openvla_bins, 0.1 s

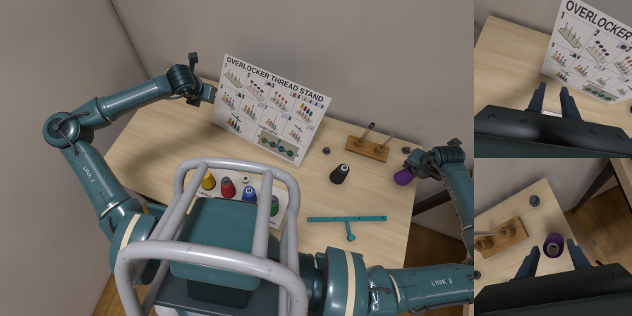R 617 39 904, 24 20 95, 79 53 -31, 53. L -101 -201 867, 20 -1 98, 94 28 -19, 29. Base. Camera 963, -5 -44 -90

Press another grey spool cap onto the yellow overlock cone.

131 116 125 134 132 130 77 128 128 128 129 134 140 67 128 128 128
